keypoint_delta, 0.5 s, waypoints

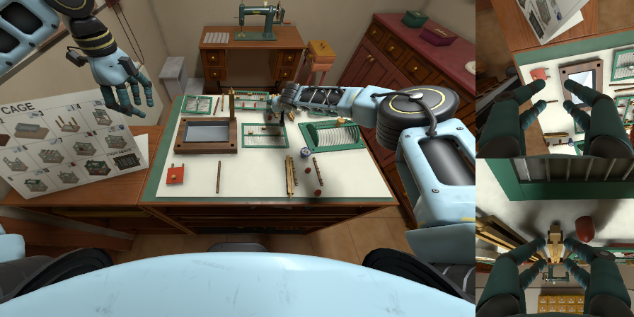R 183 500 600, 2 75 66, -100 0 2, 25, tips 19 -21 131, 19 21 131, -19 21 131, -19 -21 131. L -260 279 339, 0 100 0, 19 0 98, 26, tips 19 21 131, 19 -22 131, -19 -21 131, -19 21 131. Base. Head 0 57. Camera 539, 0 84 54, 100 0 0

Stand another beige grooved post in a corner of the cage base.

R500501501492500500509500499t500505500i500496500m500493500r500506500 L500500500499500495501500504t500499500i500500500m500500500r500500500 B500500500 E500500
